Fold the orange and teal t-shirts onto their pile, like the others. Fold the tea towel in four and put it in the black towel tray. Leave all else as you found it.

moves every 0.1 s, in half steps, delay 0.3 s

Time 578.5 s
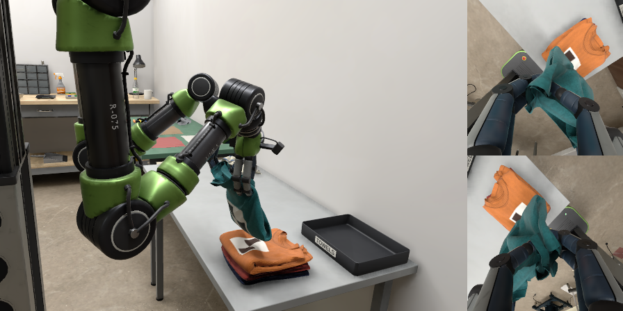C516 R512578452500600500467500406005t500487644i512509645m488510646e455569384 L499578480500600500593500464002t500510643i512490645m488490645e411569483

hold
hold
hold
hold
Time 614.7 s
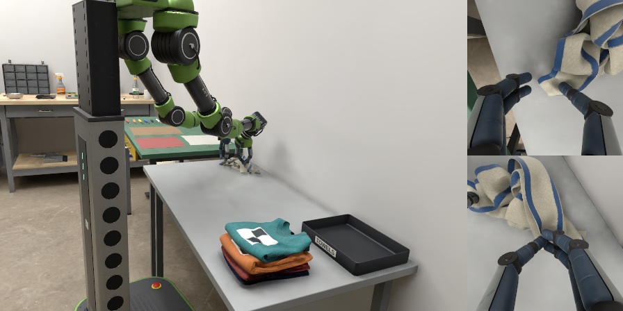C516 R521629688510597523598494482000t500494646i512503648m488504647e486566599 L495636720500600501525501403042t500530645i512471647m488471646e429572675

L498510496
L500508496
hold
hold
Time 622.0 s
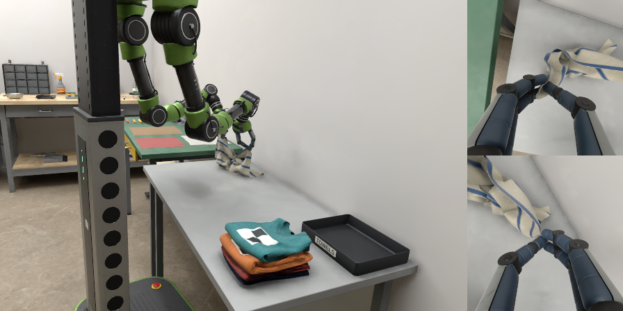C516 R524602664536590524593465488000t500494646i512503648m488503647e474566578 L491601707517598512556500417000t500505643i512495645m488494645e411570657

R498440496e500440500 L498440496e502440502
R500440496e502440500 L498440498e502440502
R500440498e502440502 L500440498e502440502
R500440498e502440502 L500440498e502440502
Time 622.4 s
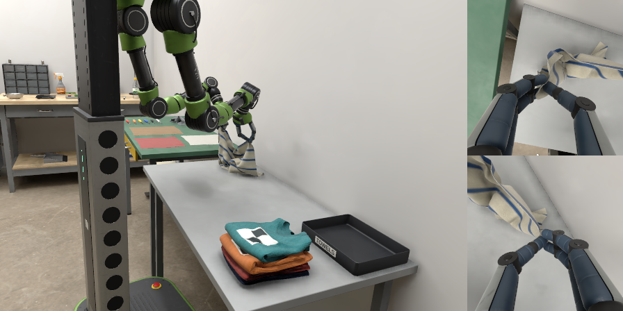C516 R524593664536590524593465488000t500494646i512503648m488503647e474557578 L491592707517598512556500417000t500505643i512495645m488494645e411561657

R500446498e502440500 L500444498e502440502
R498456498e500444500 L500454498e500444500
R498472498e500460500 Le500460500
hold
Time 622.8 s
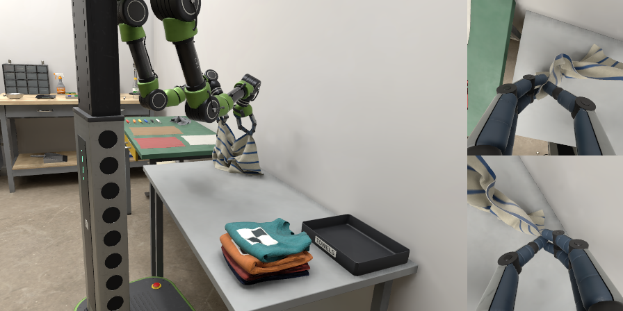C516 R524584664536590524593465489000t500494646i512503648m488503647e474548578 L491583707517598512556500417000t500505643i512495645m488494645e411551657

hold
R500496498
hold
hold
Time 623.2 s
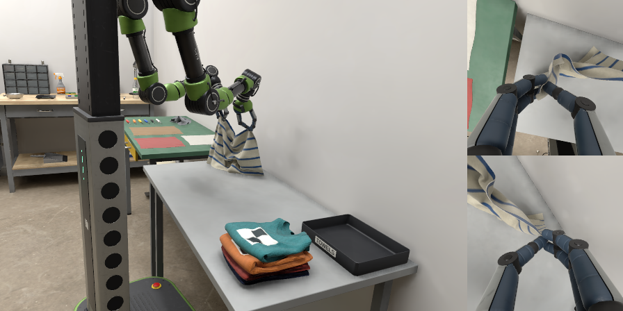C516 R524580664536590524593465488000t500494646i512503648m488503647e474541578 L491579707517598512556500417000t500505643i512495645m488494645e411544657

hold
hold
hold
hold
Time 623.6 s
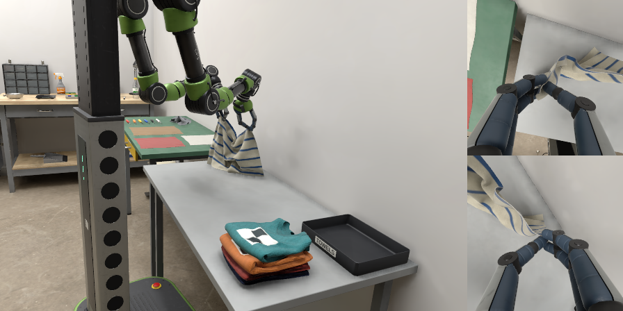C516 R525580664536590524593465489000t500494646i512503648m488503647e474541578 L491579707517598512556500417000t500505643i512495645m488494645e411544657

hold
hold
hold
hold
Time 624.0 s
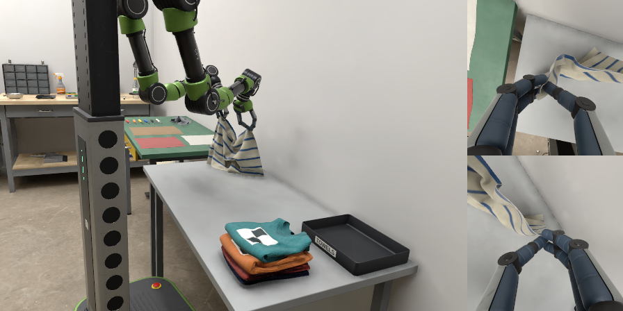C516 R524580664536590524593465489000t500494646i512503648m488503647e474541578 L491579707517598512556500417000t500505643i512495645m488494645e410544657

hold
hold
R503480477507496491500 L499480492503500494500
R509464457512496480500 L499464488507500489500
R513450438515494474500 L498450484510500485500
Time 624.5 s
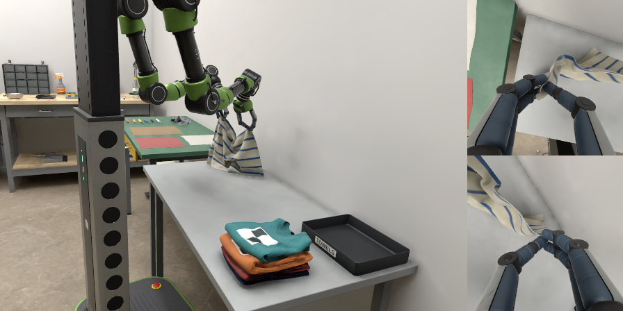C516 R524580664536590524593465489000t500494646i512503648m488503647e474541578 L491579707517598512556500417000t500505643i512495645m488494645e411544657

R512444430517494470500 L500446480512500482500
R514442428516494468500 L500444480514500482500
R516444428516494468500 L500446480512500482500
R527448422513494472500 L500448482512500482500
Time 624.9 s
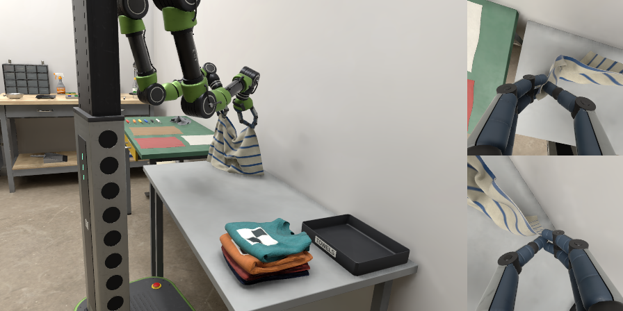C516 R526575659543585530590458489000t500494646i512503648m488503647e471543572 L491574706522596515556500417000t500505643i512495645m488494645e409545655

R536450415511496475500 L500452480510500485500
R543452408509496477500 L500454480510500485500
R547454404507496477500 L497456478510500485500
R547456402508496479500 L497456476510500485500
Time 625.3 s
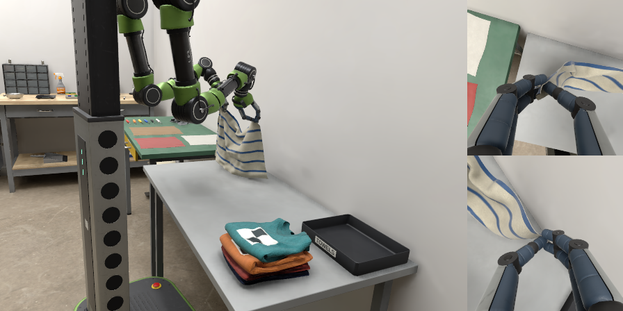C516 R529566648555574538583445487000t500494646i512503648m488503647e464546562 L491566703531593521556500417000t500505643i512495645m488494645e406546652

R545458406508496479500 L497458478509500487500
R532468430 L498470482507500491500
R519480457
L498492496
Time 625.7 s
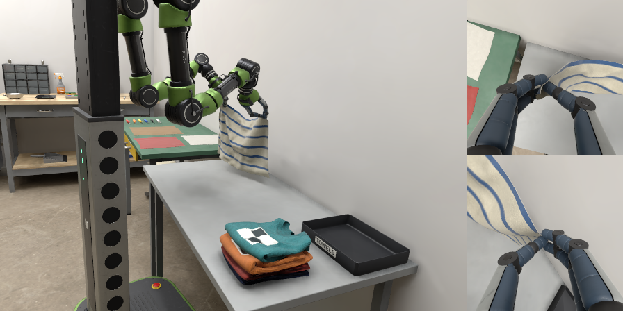C516 R537559633562566543576437487000t500494646i512503648m488503647e460548554 L492559700538588526556500417000t500505643i512495645m488494645e403547649

hold
L498498500
hold
hold
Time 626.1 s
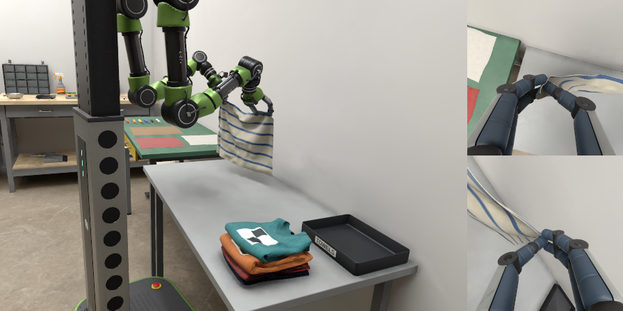C516 R541556626565562545573433486000t500494646i512503648m488503647e457548550 L492556699541587528556501417000t500505643i512495645m488494645e401547647

R498498498
hold
hold
hold
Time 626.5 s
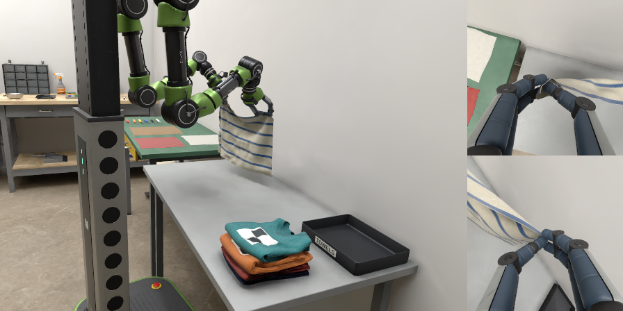C516 R541556626565562545573433486000t500494646i512503648m488503647e457548550 L492556699541587528556500417000t500505643i512495645m488494645e401547647

hold
hold
hold
hold
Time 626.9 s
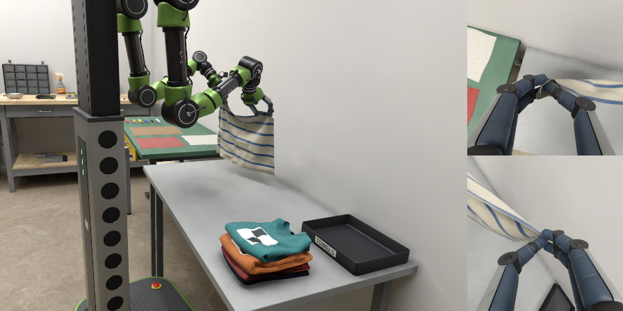C516 R541556627565562545573433486000t500494646i512503648m488503647e457548550 L492556699541587528556500417000t500505643i512495645m488494645e401547647

hold
hold
hold
hold
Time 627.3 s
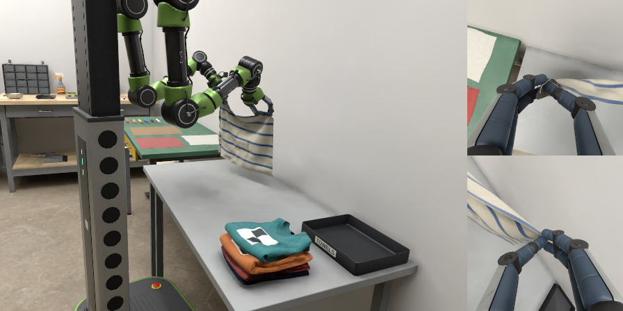C516 R541556626565562545573433486000t500494646i512503648m488503647e457548550 L492556699541587528556500417000t500505643i512495645m488494645e401547647

hold
hold
hold
hold
